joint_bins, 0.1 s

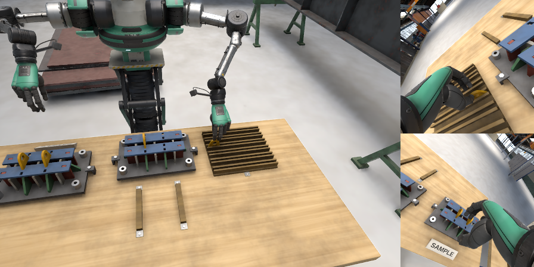R joints 90 84 -83 121 70 -66 40, 460 -322 269, 0 -1 -100, 100 1 0, 52, tips 15 13 124, 24 80 125, 6 80 125, -10 40 66, -21 39 60. L joints 92 67 -117 101 46 -36 61, 524 317 82, 4 0 -100, -100 1 -4, 17, tips 15 -31 124, 24 -63 125, 6 -63 125, -10 -40 66, -22 -39 59. Torso joints 374. Base. Camera 1248 78 794, -71 17 -68, 19 98 4

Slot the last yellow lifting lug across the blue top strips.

128 128 128 128 128 128 128 138 128 128 128 128 128 128 128 128 128 128 128 128 128 128 128 125 126 128 126 124 129 131 45 128 128 128 128 128 128 128 128 128 128 128 128 128 128 128 128 128 128 128
